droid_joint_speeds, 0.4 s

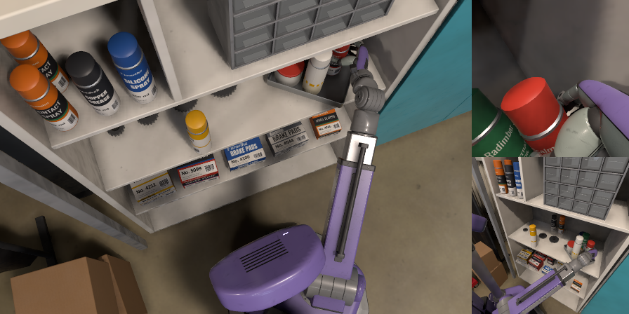R joints -12 111 60 25 -47 49, 705 249 133, 27 85 -46, 95 -31 -3, 58, tips 15 11 123, 21 85 123, 4 84 123, -14 84 119, -28 80 107. Torso joints 422. Camera -100 214 1513, 25 13 -96, 41 -91 -1

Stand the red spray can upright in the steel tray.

[0.00, 0.00, 0.000, 0.00, 0.00, 0.00, 0.18, 0.000, -0.022, -0.001, 0.000, 0.024, -0.003, 0.000, 0.020, 0.000, 0.002, 0.020, 0.000, 0.000, 0.024, -0.009, 0.000]
